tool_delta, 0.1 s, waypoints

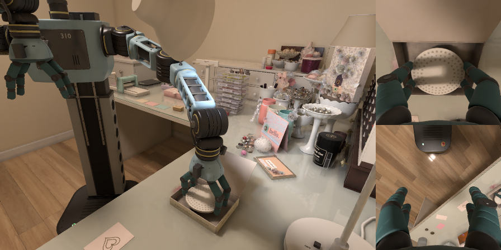R -388 148 535, 0 100 0, 99 0 11, 112, tips 19 -66 131, 19 66 131, -19 66 131, -19 -66 131. L 50 405 428, -1 100 0, 78 0 -63, 89, tips 19 52 131, 19 -53 132, -19 -52 131, -19 51 131. Camera 435, 1 41 91, 100 -1 0

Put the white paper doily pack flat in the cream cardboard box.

R500500500500500500500 L501500513499501499486t500482501i500529500m500531499r500469499
